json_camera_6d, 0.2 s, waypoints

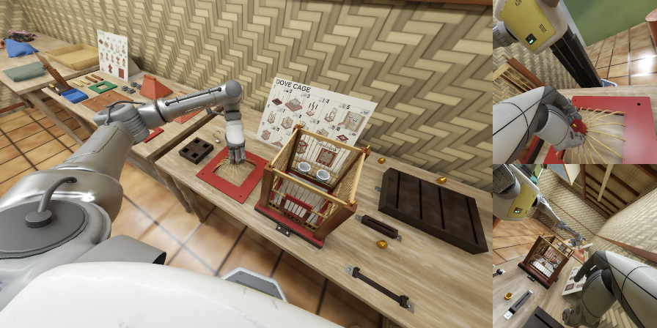R 628 12 326, -30 48 82, -83 -56 2, 36, tips 13 15 134, 16 87 136, 7 47 80, -11 44 72. L -51 -30 676, 0 65 76, -20 -75 64, 24, tips 16 -34 136, 26 -73 137, 7 -74 138, -11 -82 131. Base. Camera 584, 0 -64 -77
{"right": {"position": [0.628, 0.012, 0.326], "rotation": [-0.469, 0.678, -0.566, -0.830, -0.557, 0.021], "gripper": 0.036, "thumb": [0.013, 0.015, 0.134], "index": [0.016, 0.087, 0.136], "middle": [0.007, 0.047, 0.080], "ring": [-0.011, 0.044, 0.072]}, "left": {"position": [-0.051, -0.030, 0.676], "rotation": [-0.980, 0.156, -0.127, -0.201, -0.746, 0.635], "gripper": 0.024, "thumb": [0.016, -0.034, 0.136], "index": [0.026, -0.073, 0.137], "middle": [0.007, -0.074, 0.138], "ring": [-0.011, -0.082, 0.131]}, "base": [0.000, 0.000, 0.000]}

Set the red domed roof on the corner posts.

{"right": {"position": [0.628, 0.012, 0.325], "rotation": [-0.469, 0.678, -0.567, -0.830, -0.557, 0.021], "gripper": 0.036, "thumb": [0.013, 0.015, 0.134], "index": [0.016, 0.087, 0.136], "middle": [0.006, 0.047, 0.081], "ring": [-0.011, 0.043, 0.071]}, "left": {"position": [-0.051, -0.050, 0.652], "rotation": [-0.980, 0.154, -0.127, -0.200, -0.749, 0.631], "gripper": 0.009, "thumb": [0.020, -0.057, 0.129], "index": [0.025, -0.062, 0.135], "middle": [0.006, -0.065, 0.136], "ring": [-0.011, -0.082, 0.131]}, "base": [0.000, 0.000, 0.000]}
